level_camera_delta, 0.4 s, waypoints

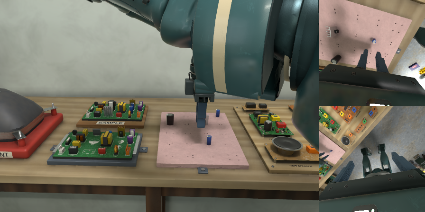R 474 -1 446, 0 100 0, 83 0 -55, 110. L 109 300 664, -1 100 0, -5 0 -100, 24. Base. Camera 372, 0 36 93, 100 0 0

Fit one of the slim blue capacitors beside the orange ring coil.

R500500500 L528526497500500499500 B500500500
